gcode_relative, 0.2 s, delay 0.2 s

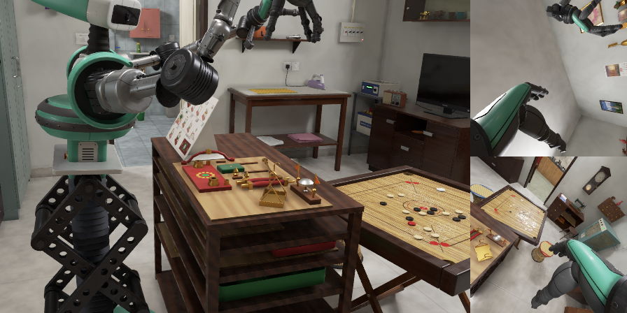R 443 -399 547, 0 0 -100, 100 0 0, 96, tips 15 -12 123, 21 106 124, 4 106 125, -13 107 122, -28 104 102. L 621 -96 654, 82 -56 14, 49 54 -69, 96, tips 15 12 123, 21 -106 124, 4 -106 125, -13 -107 122, -28 -104 102. Base. Camera -61 -1365 563, 35 89 -29, 94 -35 3

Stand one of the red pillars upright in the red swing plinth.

T2 G91 G1 X-13.8 Y-20.7 Z-29.0 A-5.0 B26.5 C-5.5 S96.0
